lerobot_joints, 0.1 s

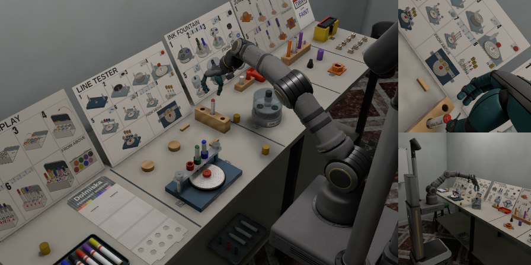R joints -1 45 -36 64 55 53 -55, 637 -133 996, 0 0 -100, 98 18 0, 32, tips 12 17 105, 20 61 105, 6 62 106. Torso joints 531. Base. Camera -228 975 1920, 50 -60 -62, -77 -64 -1
{"j1.pos": -1.5, "j2.pos": 45.0, "j3.pos": -36.5, "j4.pos": 64.1, "j5.pos": 55.5, "j6.pos": 53.4, "j7.pos": -55.0, "grip.pos": 40, "thumb_x.pos": 12.2, "thumb_y.pos": 16.7, "thumb_z.pos": 104.8, "index_x.pos": 20.2, "index_y.pos": 61.5, "index_z.pos": 105.4, "middle_x.pos": 5.9, "middle_y.pos": 62.0, "middle_z.pos": 105.9, "t1.pos": 531.2, "forward.pos": 0.0, "left.pos": 0.0, "turn_left.pos": 0.0}

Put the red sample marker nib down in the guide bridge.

{"j1.pos": -0.2, "j2.pos": 46.3, "j3.pos": -35.9, "j4.pos": 62.9, "j5.pos": 56.2, "j6.pos": 53.0, "j7.pos": -55.7, "grip.pos": 41, "thumb_x.pos": 12.4, "thumb_y.pos": 16.5, "thumb_z.pos": 104.8, "index_x.pos": 20.2, "index_y.pos": 61.5, "index_z.pos": 105.4, "middle_x.pos": 5.8, "middle_y.pos": 62.1, "middle_z.pos": 105.9, "t1.pos": 531.2, "forward.pos": 0.0, "left.pos": 0.0, "turn_left.pos": 0.0}
